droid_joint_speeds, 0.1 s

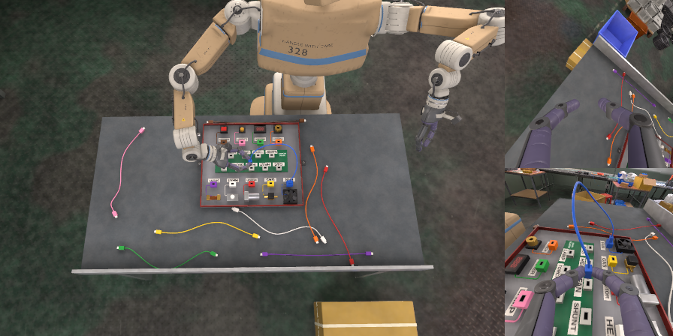R joints 77 45 -91 56 -60 55 104, 457 -244 94, -2 86 -51, 100 6 6, 5, tips 0 -12 146, 0 10 146. L joints 135 58 -112 121 -74 -4 -77, 464 350 282, 59 -2 -81, 53 -74 41, 28, tips 0 22 146, 0 -22 147. Torso joints 481. Base. Camera 968 -216 1437, -34 -1 -94, -1 100 0

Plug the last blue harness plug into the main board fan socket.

[0.01, -0.04, -0.08, -0.09, 0.03, 0.06, -0.03, 1.00, 0.000, 0.000, 0.000, 0.000, 0.000, 0.000, 0.00, 0.00, 0.00, 0.00, 0.00, 0.00, 0.00, 0.78, 0.000, 0.000, 0.000, 0.000, 0.000, 0.000, 0.000, 0.000, 0.000, 0.00]
